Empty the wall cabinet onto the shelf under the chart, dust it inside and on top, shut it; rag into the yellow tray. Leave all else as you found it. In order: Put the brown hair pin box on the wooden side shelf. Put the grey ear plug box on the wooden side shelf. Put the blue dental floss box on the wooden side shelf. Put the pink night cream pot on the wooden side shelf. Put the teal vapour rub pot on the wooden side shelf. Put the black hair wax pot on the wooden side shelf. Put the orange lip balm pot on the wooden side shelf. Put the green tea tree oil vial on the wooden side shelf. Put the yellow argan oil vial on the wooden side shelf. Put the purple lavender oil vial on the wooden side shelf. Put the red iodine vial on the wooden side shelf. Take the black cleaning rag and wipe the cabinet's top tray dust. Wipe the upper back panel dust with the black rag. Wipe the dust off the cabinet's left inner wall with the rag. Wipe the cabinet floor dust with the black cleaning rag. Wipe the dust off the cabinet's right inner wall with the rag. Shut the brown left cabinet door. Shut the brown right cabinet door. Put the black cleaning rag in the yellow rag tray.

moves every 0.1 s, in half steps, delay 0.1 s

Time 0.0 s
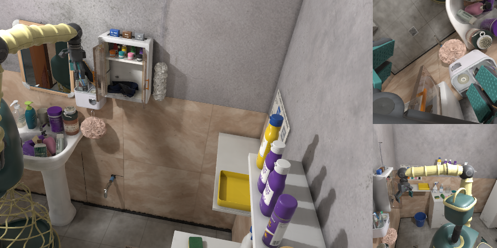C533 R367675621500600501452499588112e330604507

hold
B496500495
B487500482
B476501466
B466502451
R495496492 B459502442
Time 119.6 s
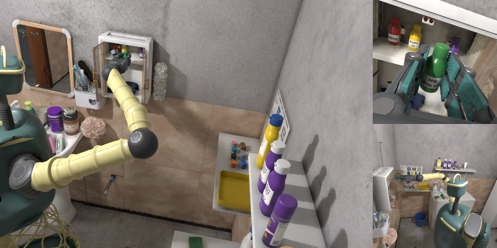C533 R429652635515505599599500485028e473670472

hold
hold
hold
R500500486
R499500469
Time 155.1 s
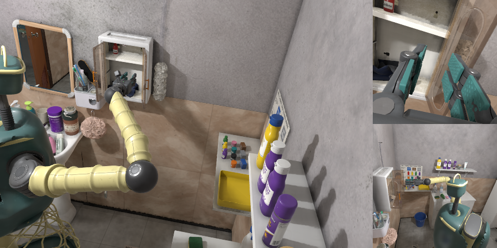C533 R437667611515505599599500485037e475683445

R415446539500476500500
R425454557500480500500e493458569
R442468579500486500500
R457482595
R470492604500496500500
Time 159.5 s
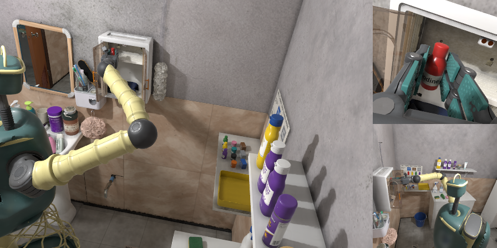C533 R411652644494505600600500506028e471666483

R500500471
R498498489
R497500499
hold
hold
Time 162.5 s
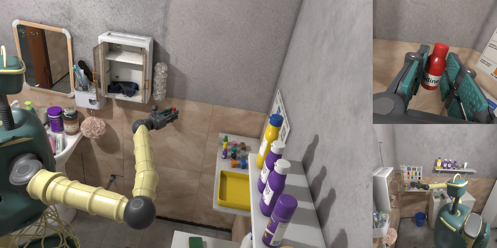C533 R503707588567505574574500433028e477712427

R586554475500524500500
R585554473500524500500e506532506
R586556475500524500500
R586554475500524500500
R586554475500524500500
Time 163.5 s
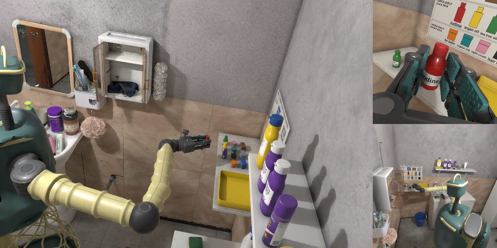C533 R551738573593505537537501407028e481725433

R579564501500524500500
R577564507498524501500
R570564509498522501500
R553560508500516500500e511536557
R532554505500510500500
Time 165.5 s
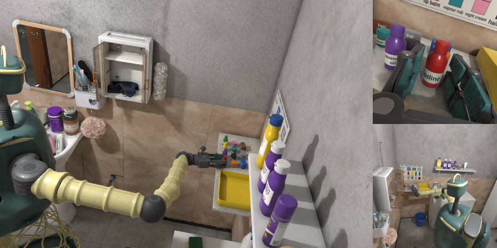C533 R577768573599505511511501401041e486738455

R431470493498496501521
R423452493497490502500
R426434493495484503524
R426424496494480506500
R423424500494476506516
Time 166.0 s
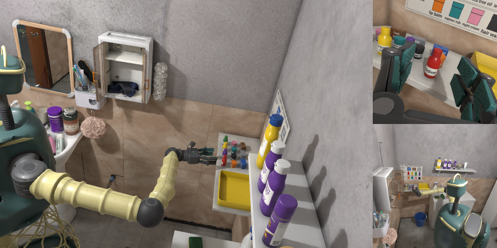C533 R559757571598507518518499402073e484732444

R421430507494474506500
R414434515494474506500e485470459
R409442526493474507500e490478473
R407452533492476505500e494476487
R406454535494476506500
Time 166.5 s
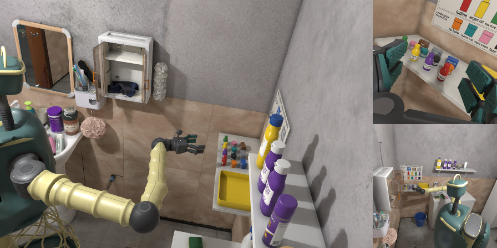C533 R537739574591515539540495409089e480724432

R406456535494476506500
R405454534494474506500
R405456534493474507500
R406456535493474507500
R404456537494474506500
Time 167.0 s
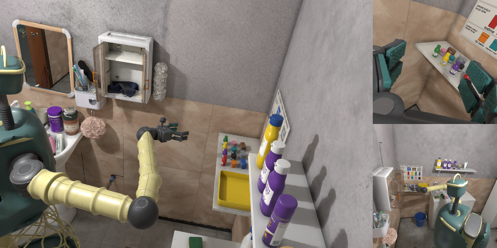C533 R511727583579523557560493420089e479715431

R403456535494476506500e500470514
R403456535493476507500e502470521
R404456537493474507500
R406456535494474506500
R403456535494474506500
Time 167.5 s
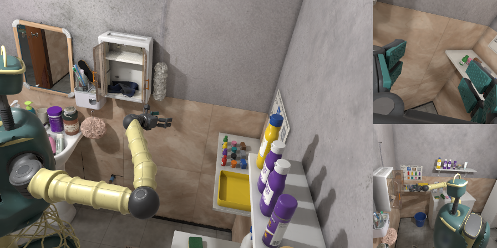C533 R485716593562531572577493437089e479706435

R405458534493476507500
R405456534493476507500
R407456533494474506500
R405456534494474506500e497460535
R405458534493476507500e499462542
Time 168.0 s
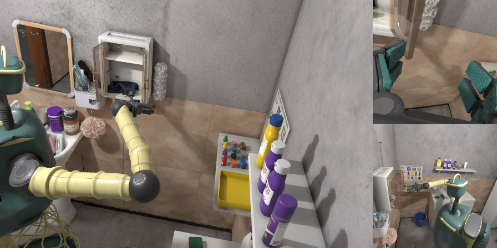C533 R459704602542538582590495456089e478694443

R405460538493476507500e497460550
R409462543493476507500e496458555
R414468554492478505500e496456570
R420476567490482507500e494456585
R430486579487486506500e489458600
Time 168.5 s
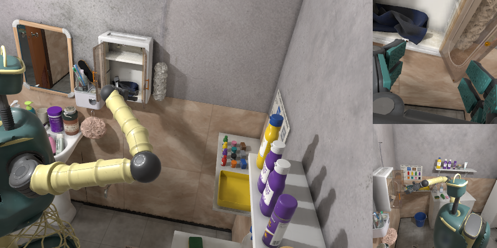C533 R434694614521546586597498477089e477682459

R442496586486490504500e487464607
R456502586488494503500e485470605
R466506580489498502500e485478594
R478508558494500502500e486486566
R489506534496500501500e492494539
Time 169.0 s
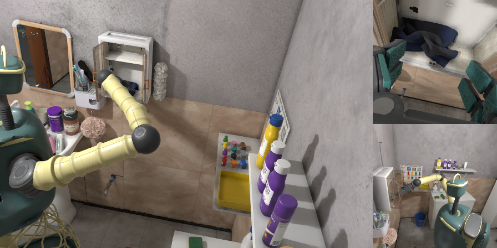C533 R420693636512557581599500485089e474672487

R497500514e497496517
R499500503
hold
hold
R501504509498500501503
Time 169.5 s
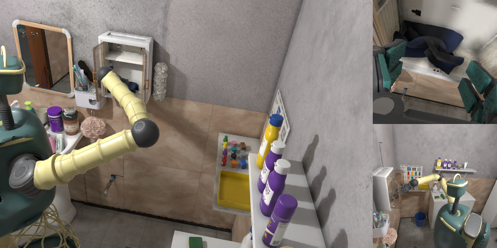C533 R418693641512559580599500485089e472671492

R500512522494500502495
R499524542487500502500
R499532556482500502488
R499536560482500502500
R500536558482500502500
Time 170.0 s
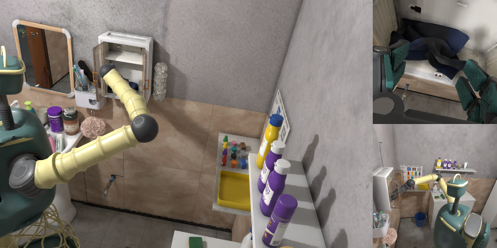C533 R418698649511566575599501485080e470670502

R502534547487500502500
R502532539491500501500
R503530534493500500500
R503530529493500500500
R504526524496500501500
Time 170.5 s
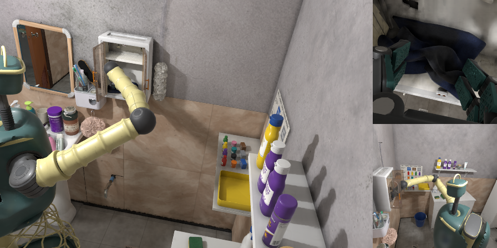C533 R419707662510575566599500485080e467672517

R502518518497500499500
R501510509
hold
hold
R500498500500500500490
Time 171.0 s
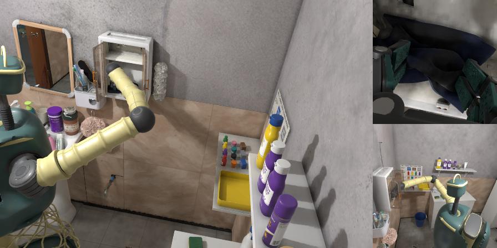C533 R420712666510576564599500485080e466674521

R500498500500500500490
R500500500500500500490
R500500500500500500490
R498500501500500500490e504508502
R498500501500500500490
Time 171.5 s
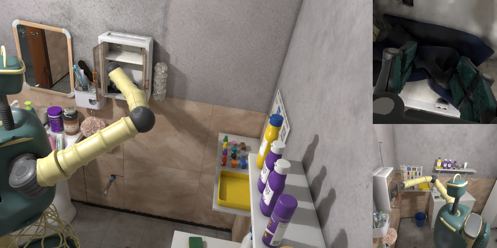C533 R420712666510576564599500485061e466674521

R500502500500500500490
R499500498500500500490
R497500499501500502490
R498500501501500502490
R501502502498500501490
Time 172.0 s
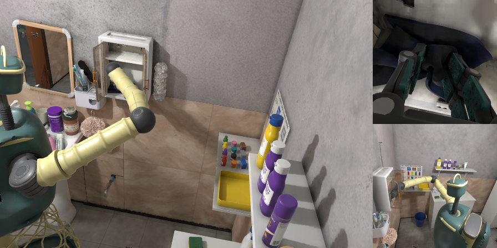C533 R419712665509576564599500485036e467675521

R500502500498500501490
R498500501500500500490
R500500500500500500490
R500500500500500500491
R500500500500500500492
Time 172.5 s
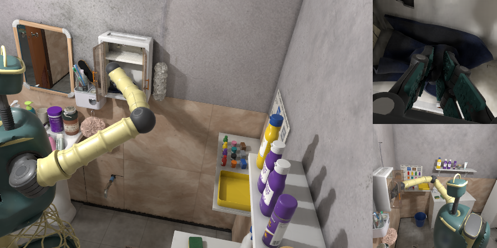C533 R420712666509577564599500486016e467675521

R500500500500502500493
R498500501500502500493
R498500501500500500493
R500500500500500500493
hold
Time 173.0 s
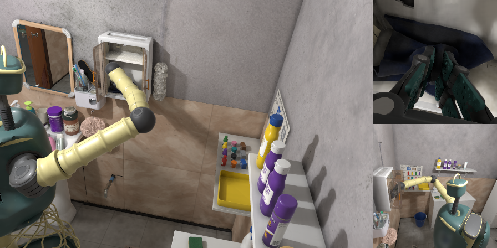C533 R419712666509577564599500485013e466675521

hold
hold
R501490497504500499500
R502478492509500499500
R503464476515500497500
R505454463522500497500
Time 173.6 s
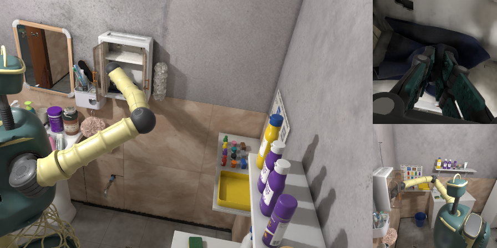C533 R420709665510574566599500485013e467674519

R504454440527500497500
R504460423529500497500
R504466418529500497500
R501470425527500497500e527522413
R499480448519500497500
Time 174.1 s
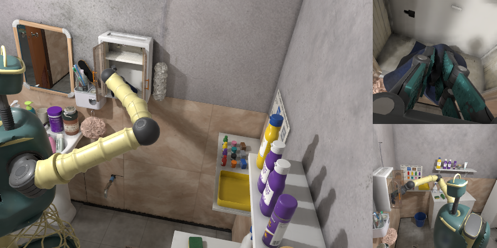C533 R421698648512555582599501485013e473674496

R502490470511500498500
R501496490
hold
hold
hold
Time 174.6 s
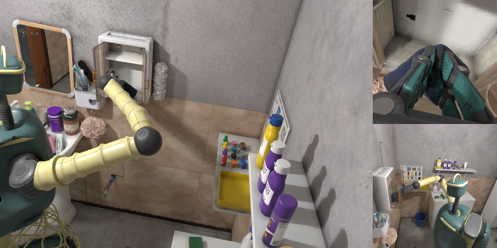C533 R421695640513547587599500485013e476677487

hold
hold
hold
hold
R499490491503500501500
R500476478
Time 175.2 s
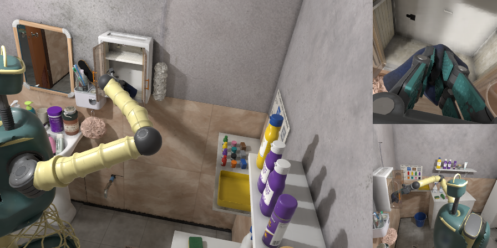C533 R421695640513547587599500485013e476677487

R500454464504500499500
R500432452
R500414450
R500404457e481464457
R500396471496500501500e479460478
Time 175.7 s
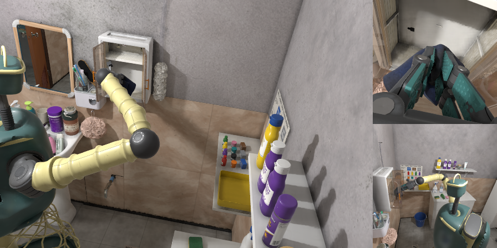C533 R422678628513545589599500485013e474671476

R500394486491502501500e475456495
R499392496488502500500e472452511
R499392503487500502500
R499390506487500502500
R499392506488500500500
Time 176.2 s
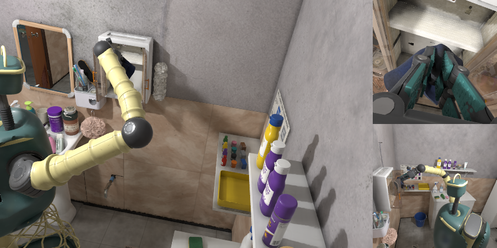C533 R422648625512554584599500486013e467659476

R500390507488502500500
R503394512487502502500
R511400528485502503500e455454566
R520412549482500502500
R529434574479500502500
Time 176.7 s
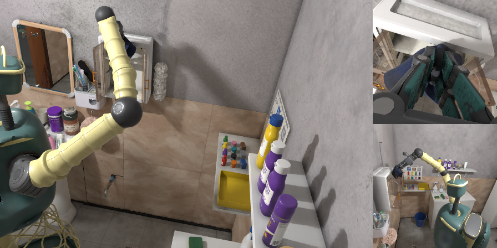C533 R424619630510565575599501486013e455645488

R537454588479502502500
R540466593481504500500
R540474591484502501500
R539486582486502500500
R537502571487504499500
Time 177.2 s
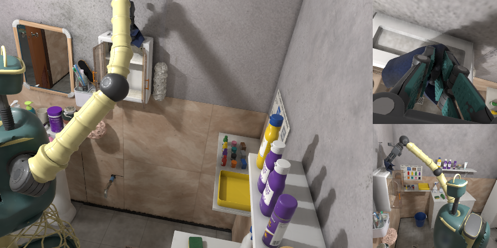C533 R434608652507579561599502486013e438637520

R535530553492504498500
R535556535
R530564516
R519556504500500500500
R506544501
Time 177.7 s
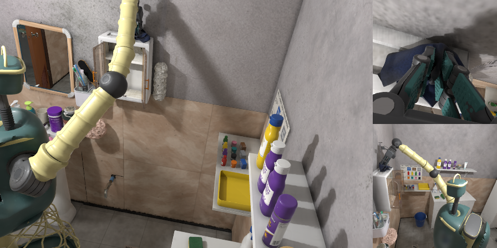C533 R442619663508582557599500485013e434641533

R498532504
R497520502
hold
hold
R501504502
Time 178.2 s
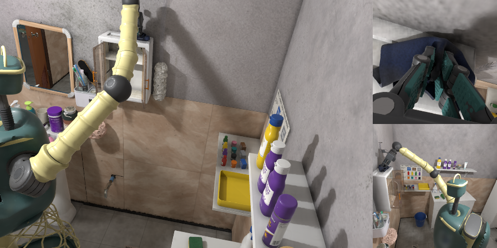C533 R442624663508582557599500485013e439644530

R503504501
R512504500
R524506496
R535506499
R539506505
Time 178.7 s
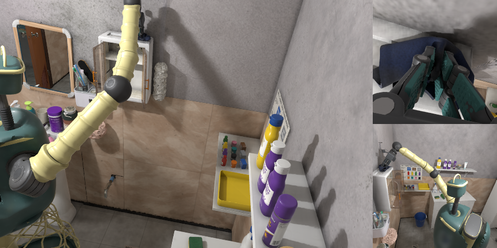C533 R445624663508582557599500485013e439645530

R524506518
R505506530
R479508530
R448508522
R422506516
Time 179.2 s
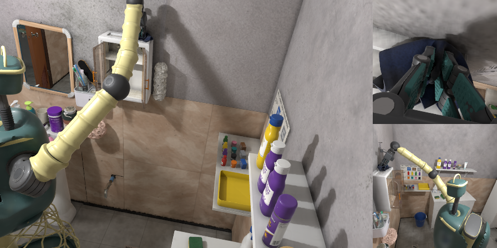C533 R445624667508582557599500485013e436645535

R402506519
R399506521
R401506520
R404506518
R409506519
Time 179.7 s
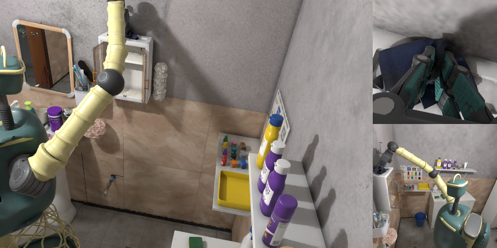C533 R420624671509582557599500485013e430641537

R427506512
R450506500
R478506485
R501506476
R528506477
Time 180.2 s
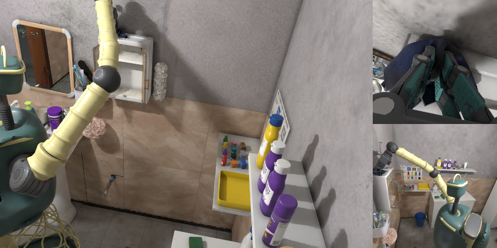C533 R407624670509582557599500485013e426638537

R557504484
R583504488
R599504487
R601504486
R600504485
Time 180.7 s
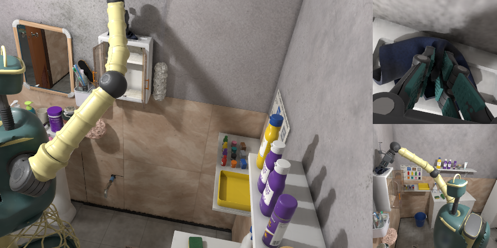C533 R426624666508582557599501486013e434641532

R595504488
R590506488
R573504491
R549504491
R527506497
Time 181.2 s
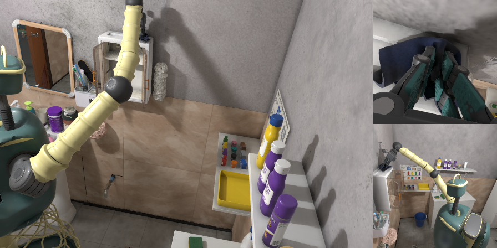C533 R447624662507582557599501486013e440645530

R518506498
hold
hold
hold
hold
R515508512
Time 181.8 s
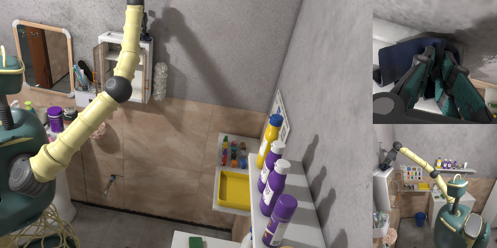C533 R448624662508582557599501486013e440645530

R513506523
R500506529
R481506529
R452504522
R422502516
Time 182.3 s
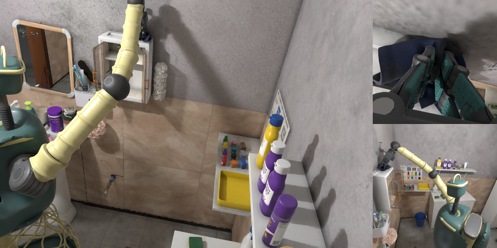C533 R447624667508582557599500485013e436645535

R401504517
R396504520
R398504519
R406504517
R413504514
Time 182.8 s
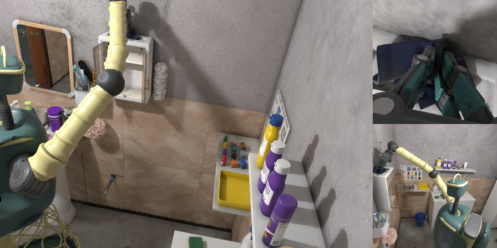C533 R423624671509582557599500485013e430640537

R426504511e482494512
R450504497
R477504479
R507502474
R532502479
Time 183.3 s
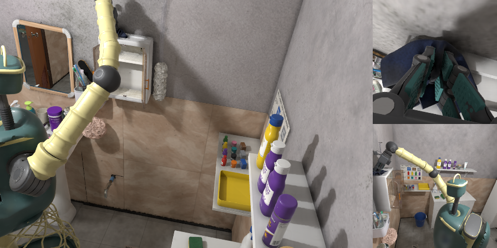C533 R407624671509582557599500485013e427638537

R561504487
R586504489
R600502485
R602502484
R600502485
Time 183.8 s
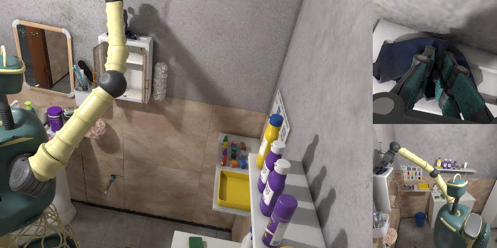C533 R424624666508582557599501486013e434641533

R597502487
R586502489
R568502494
R543502510
R516502525
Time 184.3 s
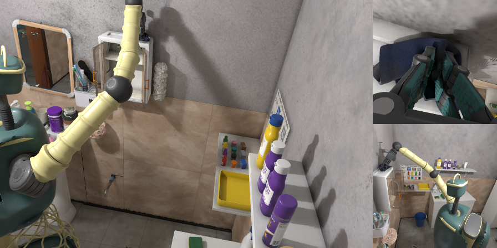C533 R447624663507582557599501486013e440645531

R486506526
R461506516
R442502507
R430496503
R435478500504500499500
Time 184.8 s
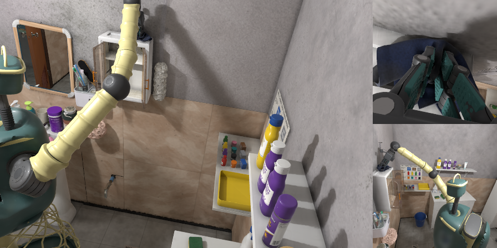C533 R442624666509582557599500485013e436644534

R445460493509500499500
R454450480512500500500
R459452467516500499500
R470476450521500498500
R482502433525500498500e573514400
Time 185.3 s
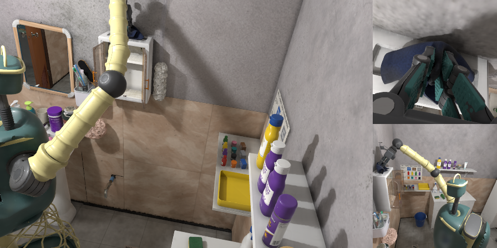C533 R427614663510576564599500485013e434639528

R494518411529498497500e593536384
R496528400533498495500e593544372
R493534399536500496500e581548365
R491536406534500497500
R492548426534498497500
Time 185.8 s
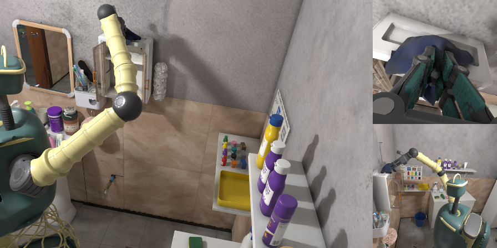C533 R423619640513554583599500484013e455647496

R496558447536498496500
R499568469537498495500
R497572485536498496500e543564453
R494572502536496496500e545572480
R493570519536494496500e546580508
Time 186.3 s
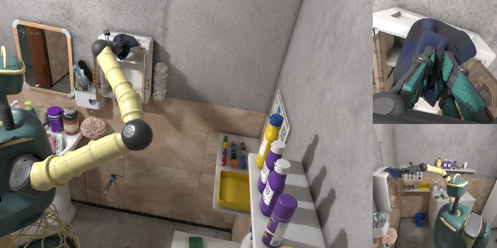C533 R422635627515522596599500485013e468662472

R486560545529488497500e541580540
R478546569521482498500e533574569
R471530591513478498500e520554585
R468516600507474500500e506530589
R467508599504476499500
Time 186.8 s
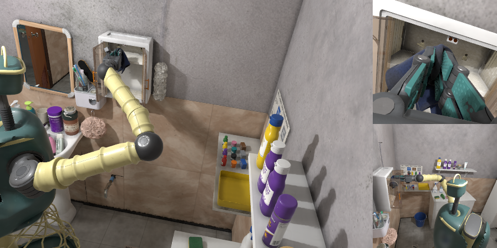C533 R418649641503499600600500497012e477680485

R467502591503480501500
R468502586503482501500
R467500581503484501500
R476500569502490499500
R486500555502494499500
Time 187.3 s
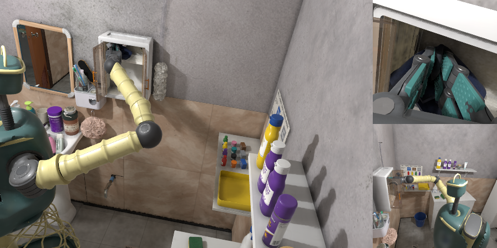C533 R409650665485497599599500515012e474681506

R493498540
R500498529
R498500516
hold
R501500504
